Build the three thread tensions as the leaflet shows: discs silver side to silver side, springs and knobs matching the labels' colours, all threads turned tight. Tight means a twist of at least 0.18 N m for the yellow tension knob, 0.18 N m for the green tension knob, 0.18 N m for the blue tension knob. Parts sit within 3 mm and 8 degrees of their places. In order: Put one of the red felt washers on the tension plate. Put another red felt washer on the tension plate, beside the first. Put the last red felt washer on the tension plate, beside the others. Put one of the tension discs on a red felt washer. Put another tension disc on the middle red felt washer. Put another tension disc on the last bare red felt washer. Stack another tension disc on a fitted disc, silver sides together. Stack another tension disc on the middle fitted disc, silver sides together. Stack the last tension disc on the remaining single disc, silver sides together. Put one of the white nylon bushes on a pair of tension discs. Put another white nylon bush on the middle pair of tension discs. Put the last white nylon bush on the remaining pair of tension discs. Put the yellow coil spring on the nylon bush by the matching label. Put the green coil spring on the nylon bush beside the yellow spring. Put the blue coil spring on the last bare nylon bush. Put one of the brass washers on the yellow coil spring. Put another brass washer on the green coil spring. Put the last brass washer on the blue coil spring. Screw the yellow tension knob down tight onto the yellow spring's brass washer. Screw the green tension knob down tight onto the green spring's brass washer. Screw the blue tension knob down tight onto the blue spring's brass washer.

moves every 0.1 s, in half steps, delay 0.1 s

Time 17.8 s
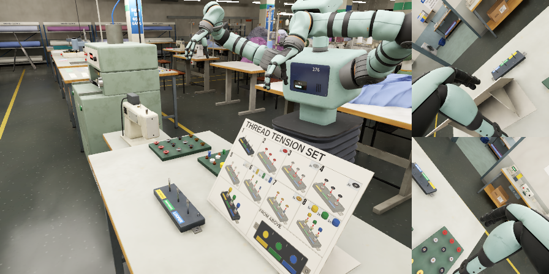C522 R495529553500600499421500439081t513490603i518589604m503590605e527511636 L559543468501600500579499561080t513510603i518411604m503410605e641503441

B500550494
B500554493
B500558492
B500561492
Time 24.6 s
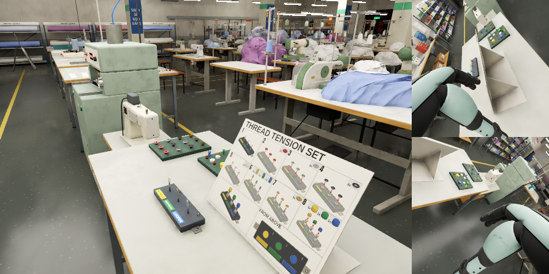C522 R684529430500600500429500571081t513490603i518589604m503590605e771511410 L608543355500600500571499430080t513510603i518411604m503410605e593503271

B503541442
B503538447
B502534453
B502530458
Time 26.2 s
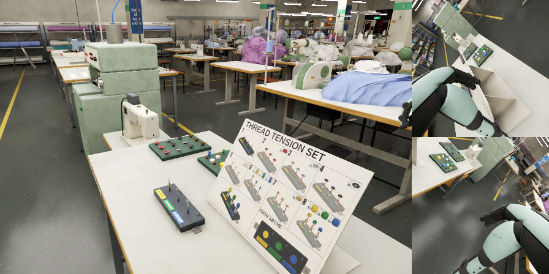C522 R690529411500600500451500587081t513490603i518589604m503590605e767511368 L597543359500600499549499413080t513510603i518411604m503410605e558503282

B500543500
B500548501
B500553501
B500557501
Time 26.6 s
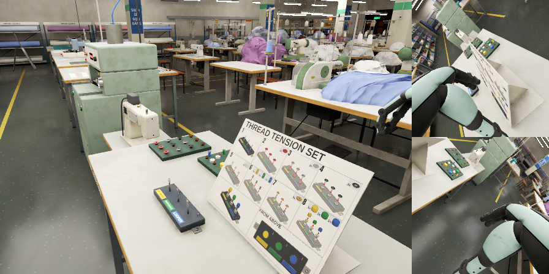C522 R672529401500600500451500587081t513490603i518589604m503590605e749511358 L579543349500600499549499413080t513510603i518411604m503410605e540503272

B500561501
B500565500
B500568500
B500570501
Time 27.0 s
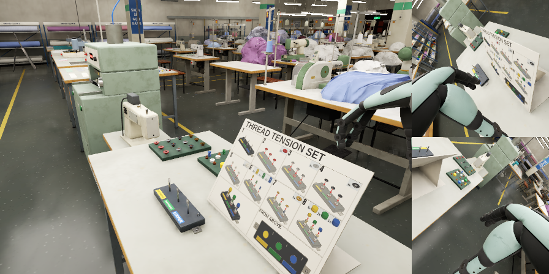C522 R646529386500600500451500587081t513490603i518589604m503590605e724511344 L553543335500600499549499413080t513510603i518411604m503410605e516503257

B500571501
B500571501
B500572501
B500571501
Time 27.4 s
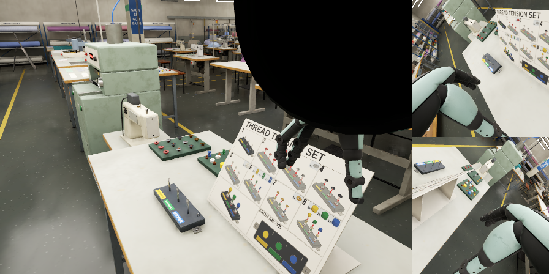C522 R618529371500600500450500587081t513490603i518589604m503590605e697511328 L526543319500600499550499413080t513510603i518411604m503410605e488503242

B500570500
B500569500
B500566501
B500562501
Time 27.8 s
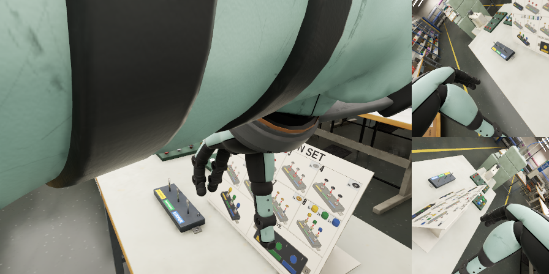C522 R591529356500600500450500587081t513490603i518589604m503590605e670511313 L499543304500600500550499413080t513510603i518411604m503410605e462503226

B500558501
B500555501
B500550500
B500544500
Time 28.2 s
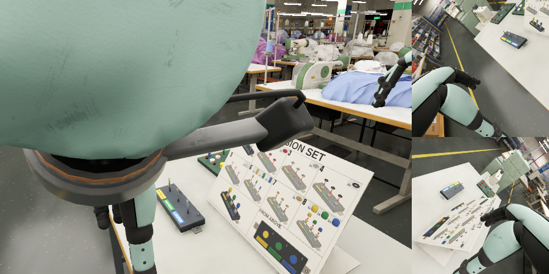C522 R570529343500600500450500587081t513490603i518589604m503590605e649511301 L477543291500600500550499413080t513510603i518411604m503410605e441503214

B500539500
B500534500
B500527501
B500520501
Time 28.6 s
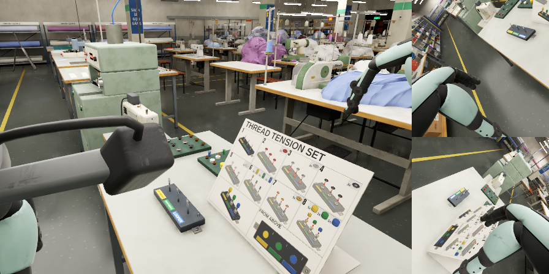C522 R556529336500600500450500587081t513490603i518589604m503590605e636511294 L464543283500600500550499413080t513510603i518411604m503410605e428503206

B500513500
B500507500
B500503498
B500504493
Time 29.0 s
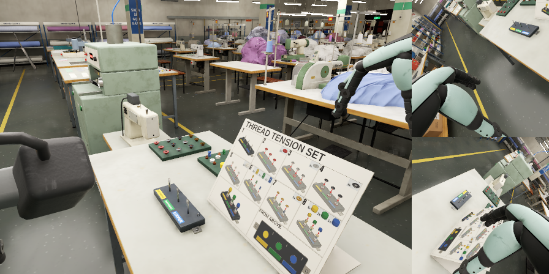C522 R554529334500600500450500587081t513490603i518589604m503590605e632511292 L461543282500600500550499413080t513510603i518411604m503410605e424503205

B500509487
B500514480
B500519473
B500524467
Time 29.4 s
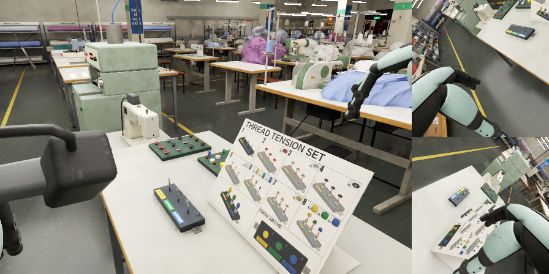C522 R558529331500600500455500589081t513490603i518589604m503590605e633511284 L462543284500600499545499411080t513510603i518411604m503410605e420503209

B501528461
B502532455
B502536449
B502540444
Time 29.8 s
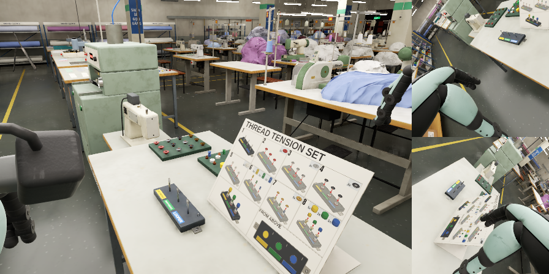C522 R563529322500600500468500595081t513490603i518589604m503590605e632511265 L462543289500600499532499405080t513510603i518411604m503410605e410503220

B502543440
B502546435
B503549431
B504552428
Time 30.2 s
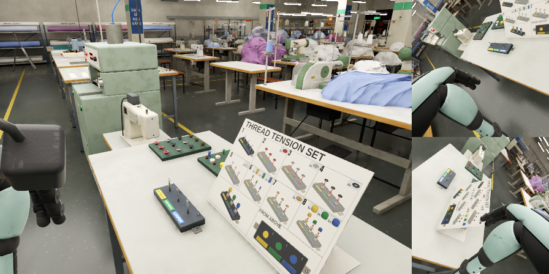C522 R569529307500600500487500599081t513490603i518589604m503590605e625511238 L464543294500600500513500401080t513510603i518411604m503410605e400503237

B504554424
B504556422
B504558419
B504559417
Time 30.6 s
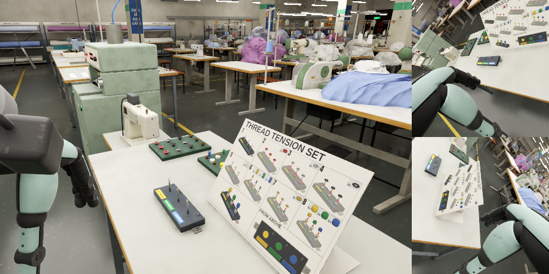C522 R573529289500600500511500599081t513490603i518589604m503590605e611511208 L467543301500600499489499401080t513510603i518411604m503410605e391503261

B504559417
B505559417
B505560417
B504559417
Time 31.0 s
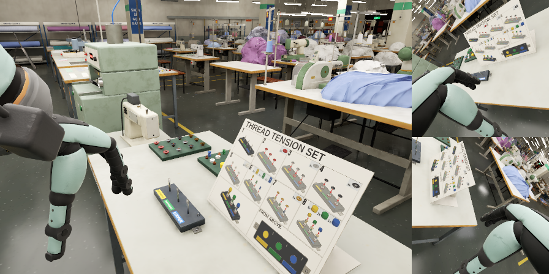C522 R572529268500600500536500593081t513490603i518589604m503590605e588511181 L473543307500600500464500407080t513510603i518411604m503410605e389503288

B504558418
B504557420
B504555423
B504554425
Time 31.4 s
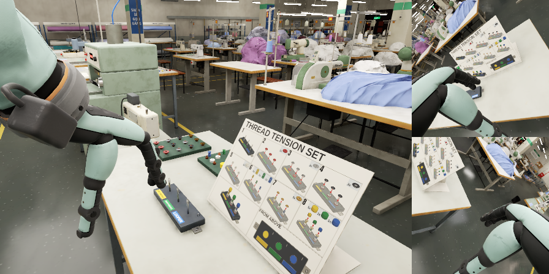C522 R565529250500600500558500582081t513490603i518589604m503590605e560511161 L479543312500600500442500418080t513510603i518411604m503410605e394503314

B504552428
B503549432
B503545436
B502542441
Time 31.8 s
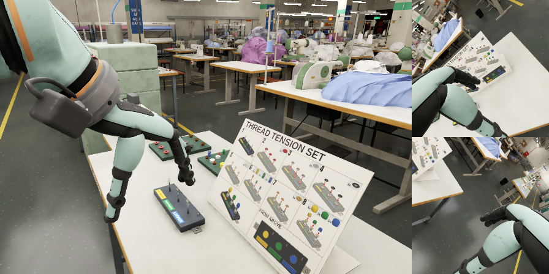C522 R557529236500600500574500568081t513490603i518589604m503590605e533511150 L486543315500600500426499432080t513510603i518411604m503410605e402503334

B502539446
B502535452
B501530457
B501526463
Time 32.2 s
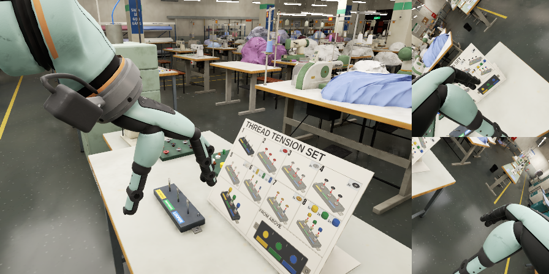C522 R549529227500600500583500556081t513490603i518589604m503590605e512511146 L490543316500600500417499444080t513510603i518411604m503410605e411503347

B501522469
B500518475
B500513482
B500508489
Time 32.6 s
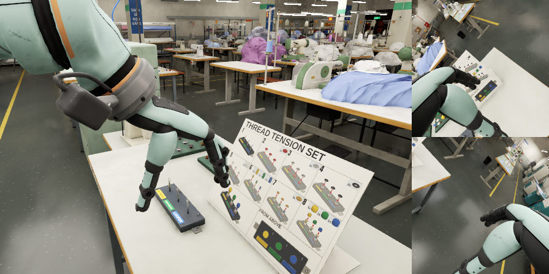C522 R544529223500600500587500549081t513490603i518589604m503590605e501511145 L493543316499600500413499451080t513510603i518411604m503410605e416503354

B500504495
B500503499
B500507500
B501514500
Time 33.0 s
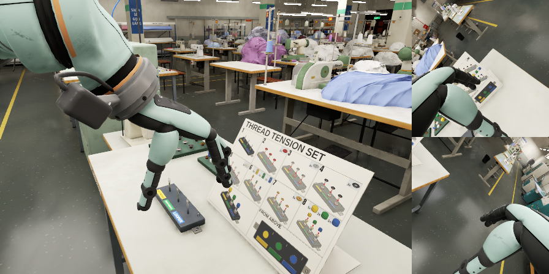C522 R544529222500600501588500548081t513490603i518589604m503590605e499511146 L493543316499600500412499452080t513510603i518411604m503410605e416503356

B501520500
B501526500
B501533500
B501538500
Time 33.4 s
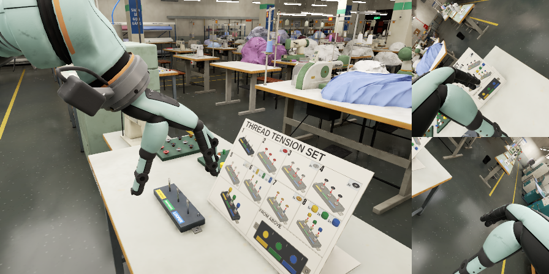C522 R538529233500600500588500548081t513490603i518589604m503590605e494511156 L488543327499600500412499452080t513510603i518411604m503410605e411503366

B501542500
B501547499
B501553499
B502557500
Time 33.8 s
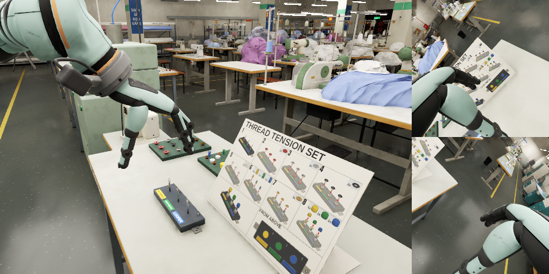C522 R529529251500600501588500548081t513490603i518589604m503590605e485511174 L479543344499600500412499452080t513510603i518411604m503410605e402503384

B502560500
B502563499
B502566499
B502569499
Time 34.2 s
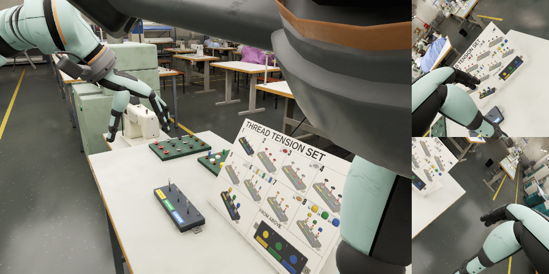C522 R516529276500600500588500548081t513490603i518589604m503590605e472511199 L466543370499600500412499452080t513510603i518411604m503410605e390503409

B501570500
B501571500
B502573499
B503573499
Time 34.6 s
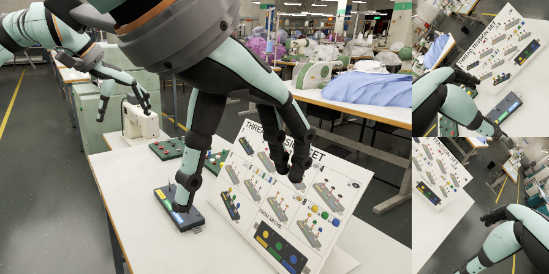C522 R502529304500600500588500548081t513490603i518589604m503590605e457511227 L452543397499600500412500452080t513510603i518411604m503410605e376503437

B502572499
B502571499
B502569500
B502567500
